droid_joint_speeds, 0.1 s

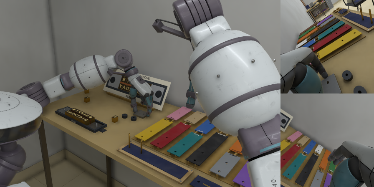R joints 162 62 -61 109 -89 110 -133, 650 -320 287, 0 0 -100, 100 0 0, 119, tips 21 -14 152, 30 130 154, 6 130 155. L joints 137 35 -69 79 111 -82 -40, 878 83 21, 0 -1 -100, -6 100 -1, 32, tips 22 -21 153, 22 -92 154, 8 -54 84. Torso joints 79. Base. Camera 24 -616 562, 71 59 -38, 64 -77 1

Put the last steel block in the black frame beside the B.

[0.00, 0.00, 0.00, 0.00, 0.00, 0.00, 0.00, 0.00, 0.000, 0.000, 0.000, 0.000, 0.000, 0.000, 0.000, 0.000, 0.000, -0.01, 0.05, 0.02, 0.02, 0.01, -0.02, -0.02, 0.86, 0.000, 0.000, 0.000, 0.000, 0.000, 0.000, 0.000, 0.000, 0.000, 0.000, 0.000, 0.000, 0.00]
